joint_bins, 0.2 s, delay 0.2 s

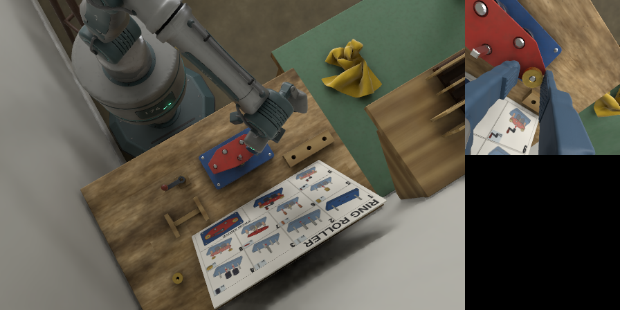R joints -23 16 103 5 60 -6, 488 209 95, -2 7 -100, -44 90 7, 35. Torso joints 39. Camera 633 26 1033, -15 9 -98, 52 85 0

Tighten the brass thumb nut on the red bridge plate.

127 128 128 123 133 45 96 128
